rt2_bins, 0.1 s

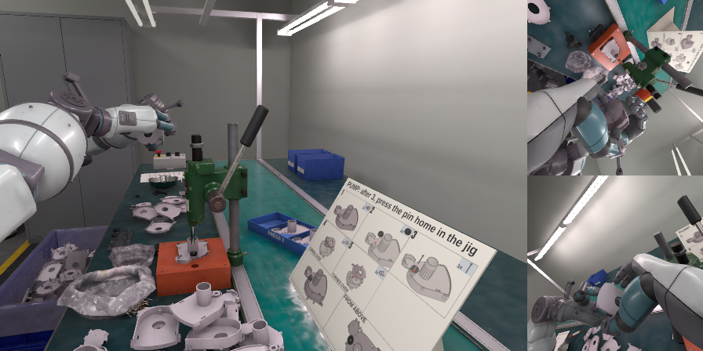R 671 92 1137, 15 93 -34, 99 -13 7, 85, tips 21 5 153, 30 110 154, 6 111 154. L 668 107 1150, -15 -93 35, -1 35 94, 20, tips 24 -29 134, 25 -85 136, 9 -56 79. Base. Camera 724 -904 1231, 26 94 -23, 96 -27 1

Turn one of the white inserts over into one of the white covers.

0 128 128 128 128 128 128 78 128 130 128 128 127 128 128 127 128 128 128 128 128 128 128 243 128 128 128 128 128 128 128 128 128 128 128 128
